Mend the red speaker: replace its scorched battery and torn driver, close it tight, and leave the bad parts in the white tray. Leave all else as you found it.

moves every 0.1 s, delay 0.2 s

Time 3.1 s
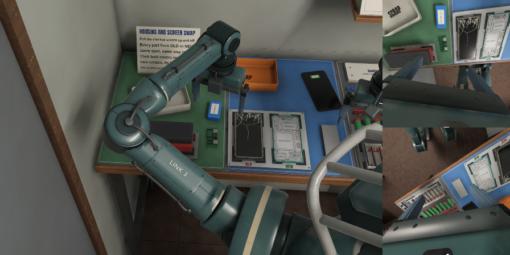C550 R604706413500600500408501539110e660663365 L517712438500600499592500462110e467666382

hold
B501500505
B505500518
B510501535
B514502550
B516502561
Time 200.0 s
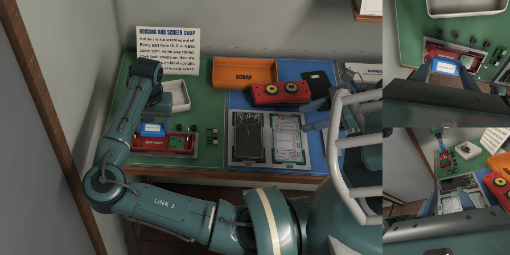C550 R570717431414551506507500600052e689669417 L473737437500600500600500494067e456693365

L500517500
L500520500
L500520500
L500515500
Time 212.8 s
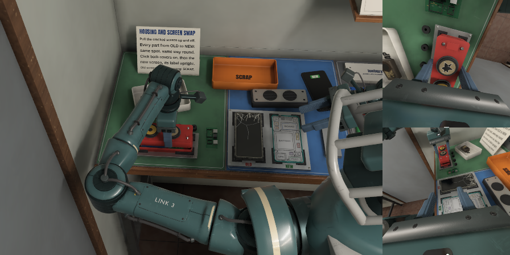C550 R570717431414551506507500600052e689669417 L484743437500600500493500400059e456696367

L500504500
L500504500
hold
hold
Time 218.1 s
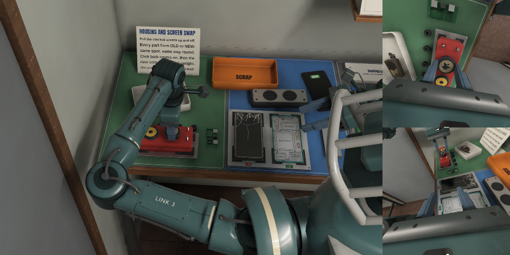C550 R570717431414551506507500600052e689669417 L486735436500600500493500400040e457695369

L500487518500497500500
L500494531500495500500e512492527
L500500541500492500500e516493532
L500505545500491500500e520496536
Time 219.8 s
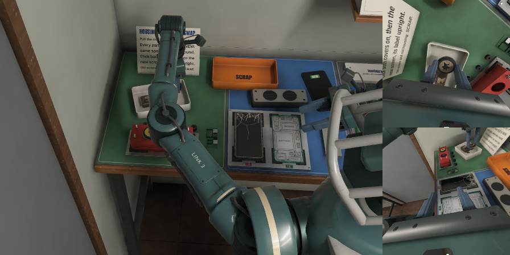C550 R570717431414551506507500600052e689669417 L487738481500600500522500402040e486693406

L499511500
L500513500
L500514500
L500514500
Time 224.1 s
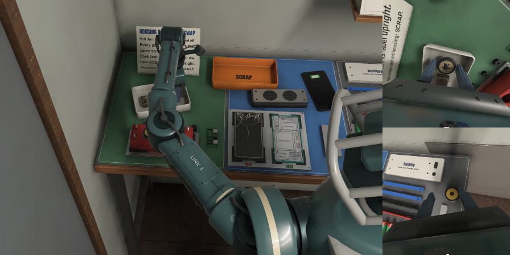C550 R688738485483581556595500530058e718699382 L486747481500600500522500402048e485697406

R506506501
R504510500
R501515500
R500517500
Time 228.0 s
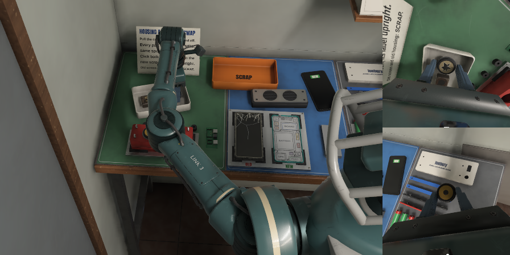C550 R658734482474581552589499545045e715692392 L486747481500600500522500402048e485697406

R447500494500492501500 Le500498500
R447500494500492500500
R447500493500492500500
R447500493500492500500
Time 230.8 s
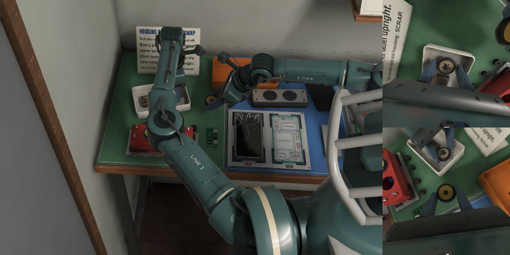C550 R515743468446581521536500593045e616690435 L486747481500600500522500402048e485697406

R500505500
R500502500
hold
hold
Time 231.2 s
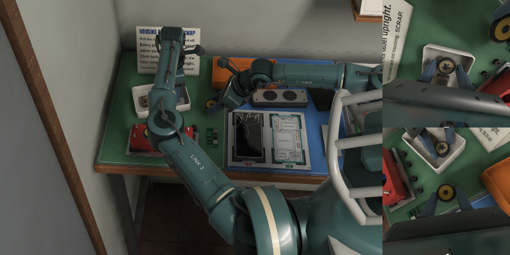C550 R515746468446581521536500593045e616691435 L486747481500600500522500402048e485697406

hold
R501503500
R502506500
R501507500
R500505501500500500512
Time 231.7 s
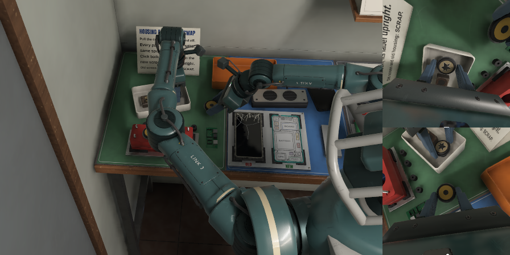C550 R515747468446581521536500593045e617692435 L486748481500600500522500402048e485697406

hold
R500501500
hold
hold
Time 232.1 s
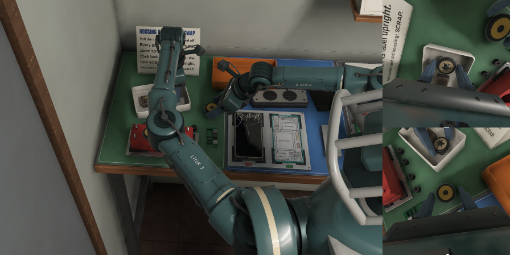C550 R515748468446581521536500593057e616692435 L486747481500600500522500402048e485697406

hold
R500498500 L500499500
R500495500 L500497500
R500490500 L500494500
R500487500 L501492500500500500508
R500482500 L505490498
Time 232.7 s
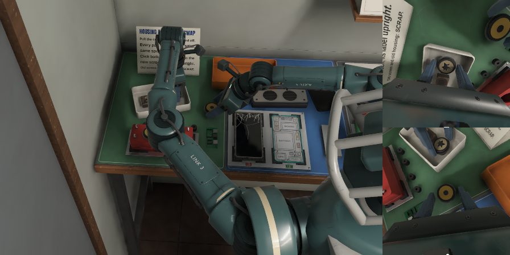C550 R515747468446581521536500593057e617691435 L486747481500600500522500402048e485696406

R502479499 L511489495
R511478494e514480501 L522493489
R522480487e524477504 L532498485500501500500
R533483481 L538501482
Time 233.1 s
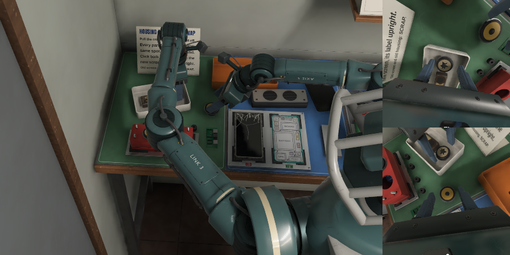C550 R516739468446581521536500593057e619686435 L490742479500600500522500403056e483695404

R540487476 L539502482500501500500
R543490474 L536503483e497498498
R544491474 L532503485499501500500
R544491474 L523502490
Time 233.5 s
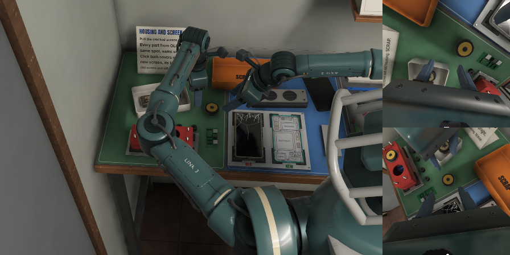C550 R531732459445581522536500593057e637676436 L506743472500600501521501402056e479695401

R544491474 L514501494
R544491474 L506501497
R544491474e543487487
R544491474 L500500500
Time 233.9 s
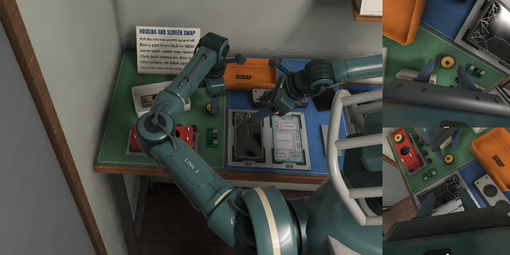C550 R550727447445581522537500593057e657671433 L515744468499600500520500402056e480695402

R544491474
R542491475
R539491478
R529494484
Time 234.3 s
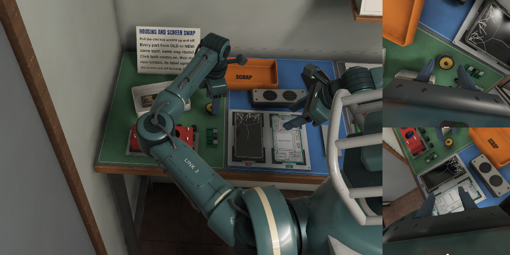C550 R569723436445581522537500593057e675668425 L515744467500600500520500402056e479695402

R518497490
R508499495
hold
hold
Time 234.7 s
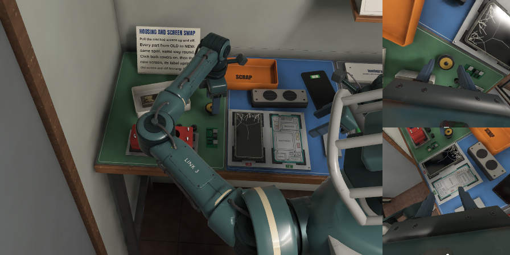C550 R579721429445581522536500593057e685669420 L515744467500600500520500402056e479695402

hold
L500503500
L499507500501501500500
L499508500
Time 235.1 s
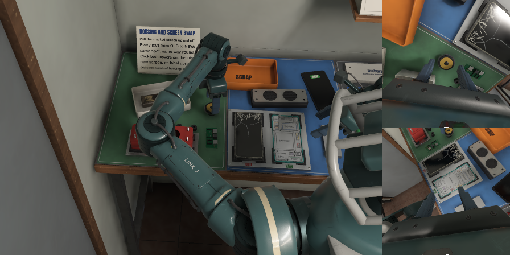C550 R580721429445581521536500593057e684669420 L515744467500600500520500402056e479695402

L499507500
L500506500
L500505500
L500503500
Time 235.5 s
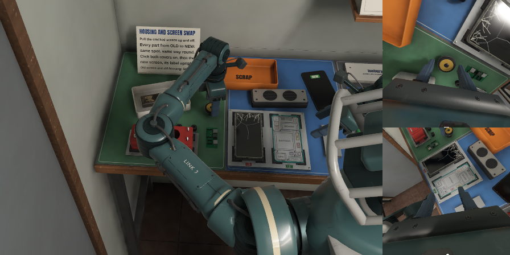C550 R580721429445581521536500593057e684669420 L515747467500600500519500402056e479696401

hold
hold
L500500500500500500479
hold
hold
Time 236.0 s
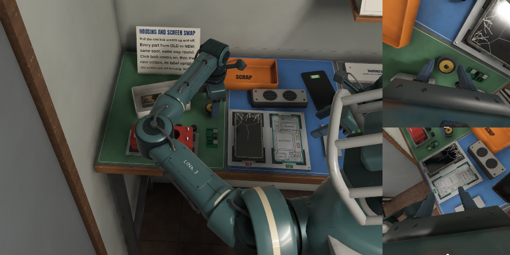C550 R580721429445581521536500593057e684669420 L515748467500600500519501402056e479697401

hold
hold
hold
L500500500500500500492
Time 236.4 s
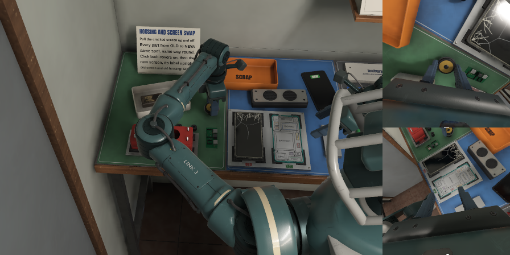C550 R580721429445581521536500593057e684669420 L515748467500600500519500402040e479697401

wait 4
L500499500
L500497500
L500492500
L500488500
L500485500
L500483500
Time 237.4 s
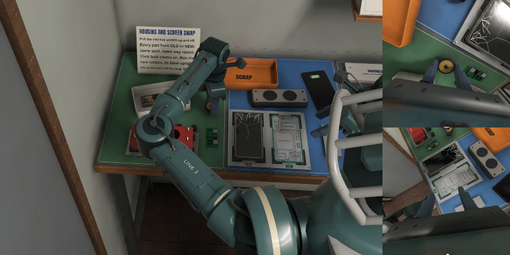C550 R580721429445581521536500593057e684669420 L515745467500600500519500402040e479696401

L500481500
L499481499
L493481492
L486482484
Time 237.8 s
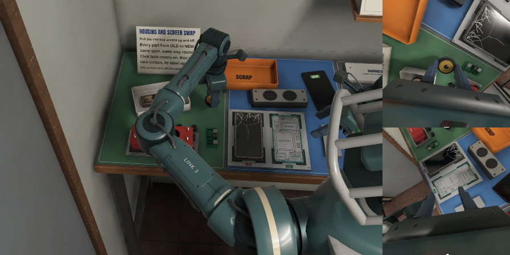C550 R580721429445581521536500593057e684669420 L514737467500600500519501402040e479692401

L477486474
L470490466e472496467
L467493463
R500499500 L466493462
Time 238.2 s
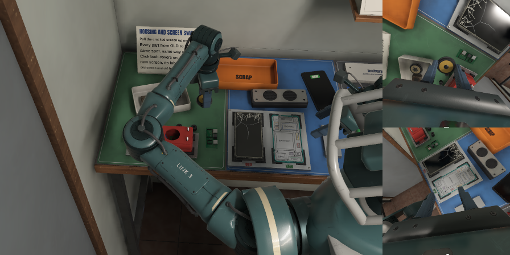C550 R580721429445581521536500593057e684669420 L505731457500600501519501402040e470691392

L467494463499500500500
L469496465
L477502473
L485508483
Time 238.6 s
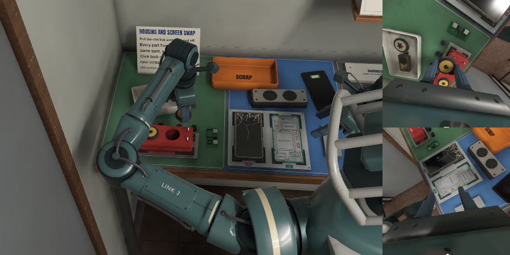C550 R580721429445581521536500593057e684669420 L491729441500600500519500402040e460692375

L493511492
L498510497
L500507500
L500504501
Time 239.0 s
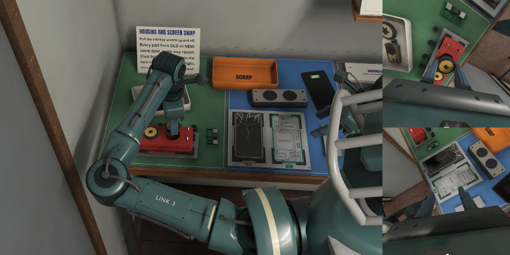C550 R580721429445581521536500593057e684669420 L487733436500600500519500402040e457694369

hold
hold
hold
L500503500
L500507500
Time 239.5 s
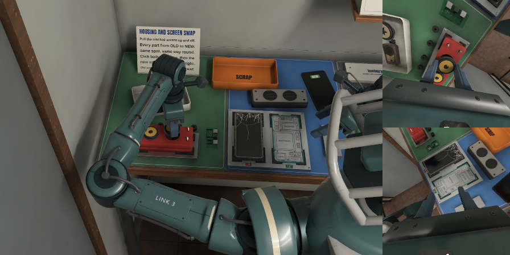C550 R580721429445581521536500593057e684669420 L486734436500600500519500402040e457694369

L500512499
L500514500
L500511500
L500506500500500500510
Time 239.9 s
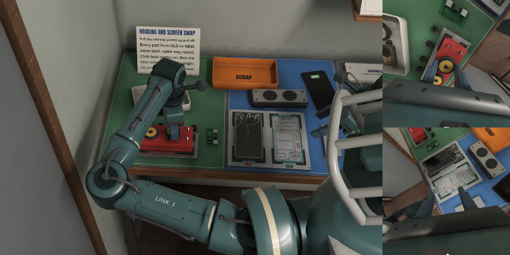C550 R580721429445581521536500593057e684669420 L486738436500600500519500402040e457696368

L500502500
hold
hold
hold
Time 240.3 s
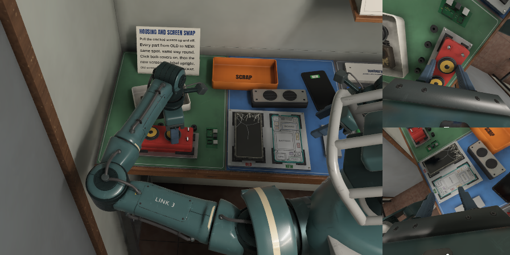C550 R580721429445581521536500593057e684669420 L486740436500600500519500402050e457696368

L500501500
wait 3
L500499500
L500497500
L500495500
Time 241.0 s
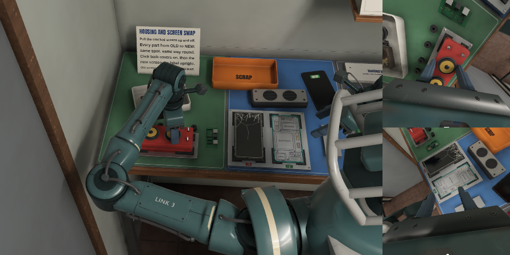C550 R580721429445581521536500593057e684669420 L486740436500600500519500402050e457696368

L501493501500500500513
L506490503e502494505
L513488507e504492510
L526491513500502500500e509494522
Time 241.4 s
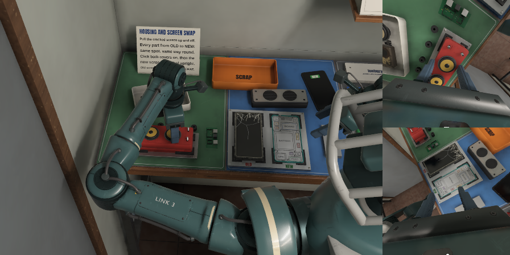C550 R580721429445581521536500593057e684669420 L487737437500600500519500402063e457695369

L538496520500503500500e514494531
L543500523500503500500
L544501523500503500500
L545502524500504500500
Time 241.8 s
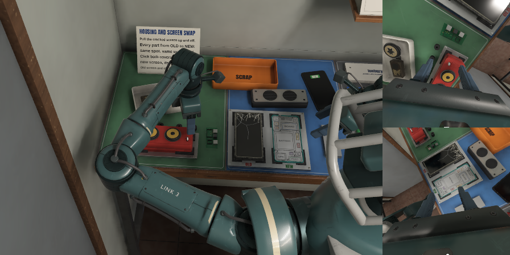C550 R580721429446581521536500593057e684669420 L502734444500600500516500401063e463692381

L545502524500504500500
L545503524500503500500
L545503524501503499500
L545503523501503499500e532497529
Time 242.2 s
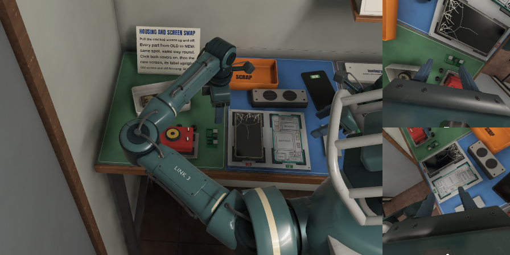C550 R580721429446581521536500593057e684669420 L522735454499600499511499401063e475692397

L545502523500503500500e536496528
L545502524500503500500e540497527
L544503524500504500500e542498524
L545503524501504500500
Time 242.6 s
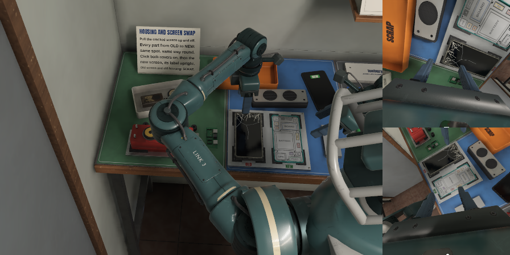C550 R580721429446581521536500593057e684669420 L541737464500600499506499400063e491691410

L545503523501503500500
L544504523501503500500
L540505521500503500500
L530509516500503500500
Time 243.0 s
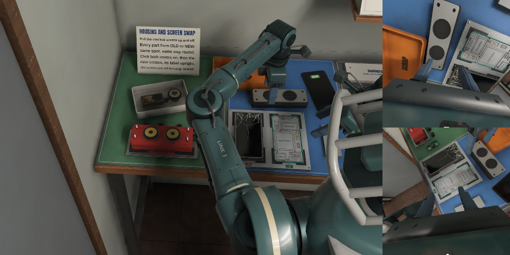C550 R580721429446581521536500593057e684669420 L561738475500600500501500400063e513691418

L518512510
L507512505
L502509501
L500505500
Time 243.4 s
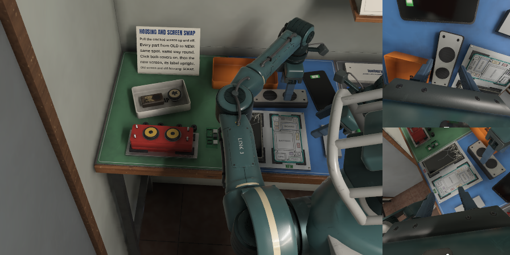C550 R580721429446581521536500593057e684669420 L570742479499600500498500400063e525693420

L500503500
hold
L500501500
hold
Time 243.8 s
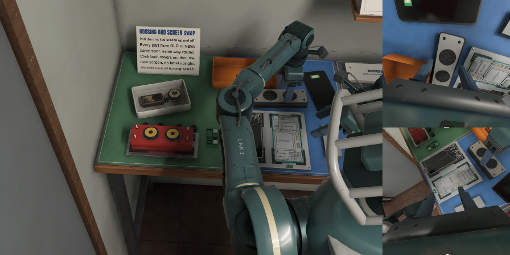C550 R580721429445581521536500593057e684669420 L571744479500600500498500400063e525694420

hold
L499503501
L499506501500499499500
L499507501
L500506500
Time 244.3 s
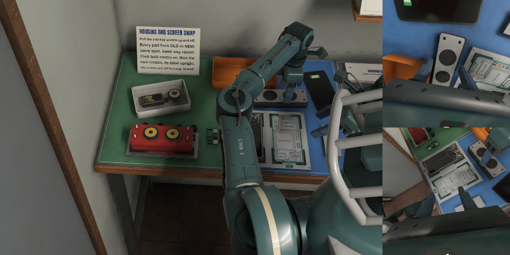C550 R580721429445581521536500593057e684669420 L570745479500600500499500400063e524695420

L500505500
L500505500
hold
hold
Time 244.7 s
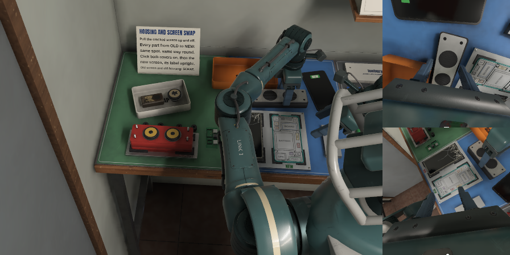C550 R580721429445581521536500593057e684669420 L570748480500600500499500400063e524696420

L500501500500500500484
hold
hold
hold
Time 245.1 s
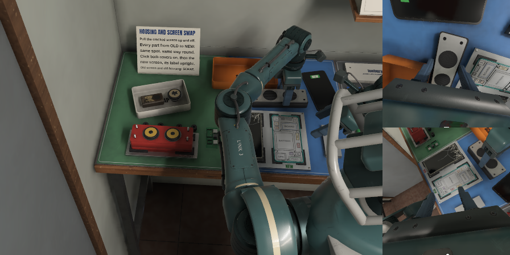C550 R580721429445581521536500593057e684669420 L570748480500600500499500400053e524697420

hold
L500501500500500500492
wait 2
L500500500
L500498500
L500493500
L500489500e500491499
L500486500
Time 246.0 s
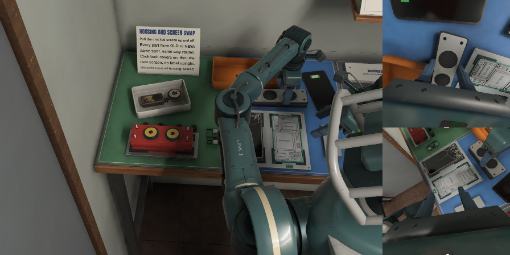C550 R580721429445581521536500593057e684669420 L570747480500600500499500400052e524696420

L499484500
L491483495
L480484490500501500500
L467489484
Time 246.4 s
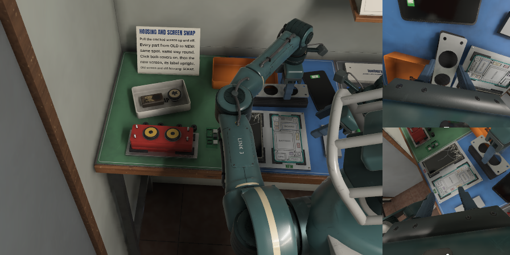C550 R580721429445581521536500593057e684669420 L569740479500600500499500400052e522692420

L458495479500501500500e450497487
L454498477e449498483
L453498476e452498480
L454497477499501500500e456502478
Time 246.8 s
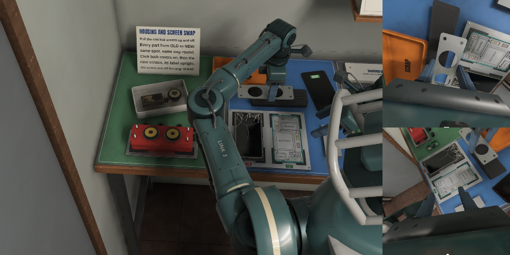C550 R580721429445581521536500593057e684669420 L552737471501600501498501400052e502691415

L454497477e459503476
L454498477500501501500e461502473
L454498477e464500471
L453498477e465501467
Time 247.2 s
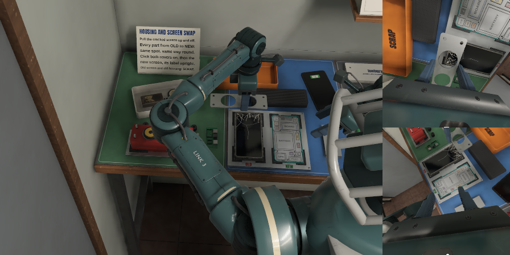C550 R580721429445581521536500593057e684669420 L532736461500600501496501400052e483691404

L453498477499501500500e468502466
L454498476e473502468
L454498476e475502466
L454497477500501500500
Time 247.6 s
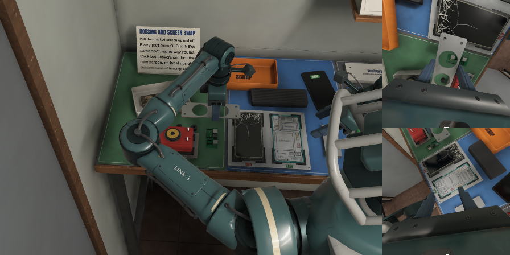C550 R580721429445581521536500593057e684669420 L511735451500600500495500400052e469692390

L455498477
L456499478
L460500480499501501500
L471502486
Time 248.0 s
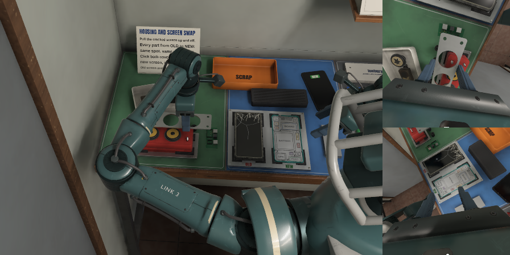C550 R580721429445581521536500593057e684669420 L491734441501600501494501400052e459694374

L482503491
L492502496
hold
L500500500
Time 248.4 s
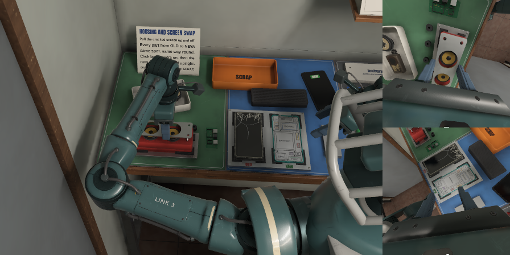C550 R580721429445581521536500593057e684669420 L482735436500600500494500400052e457695368

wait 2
L500500501
L500500501500499500500
L500502500
L500505500
L500506500
